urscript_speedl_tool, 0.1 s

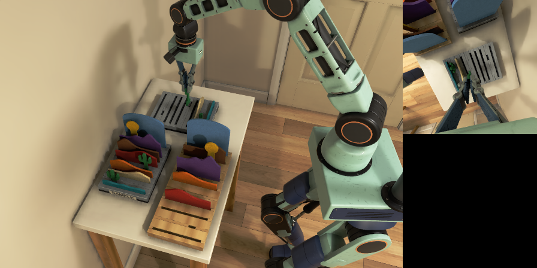R -44 868 965, 0 100 -1, -93 0 36, 5. Base. Camera 1823, 0 76 65, 100 0 0

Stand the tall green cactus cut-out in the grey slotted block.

speedl(in_tool([-0.102, 0.015, 0.077, -0.04, -0.01, -0.26]), a=5)
rq_move(255)
set_base([0.000, 0.000, 0.00])
